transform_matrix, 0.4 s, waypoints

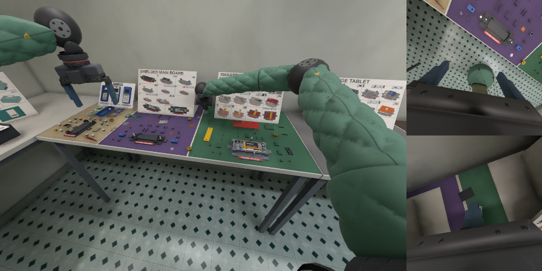R 1042 -197 33, 51 -25 -82, -44 -90 0, 0. L 669 286 278, 0 0 -100, 0 -100 0, 110. Base. Camera 149 -13 487, 77 -14 -62, -17 -98 0
right matrix: 0.742 -0.438 0.508 1.042 -0.359 -0.899 -0.250 -0.197 0.567 0.003 -0.824 0.033; gripper: 0.000
left matrix: 1.000 0.001 -0.003 0.669 0.001 -1.000 0.000 0.286 -0.003 0.000 -1.000 0.278; gripper: 0.110
base: 0.000 0.000 0.000

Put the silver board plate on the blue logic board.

right matrix: 0.773 -0.349 0.529 1.043 -0.285 -0.937 -0.202 -0.194 0.566 0.005 -0.824 0.023
left matrix: 1.000 0.001 -0.003 0.670 0.001 -1.000 0.000 0.286 -0.003 0.000 -1.000 0.278
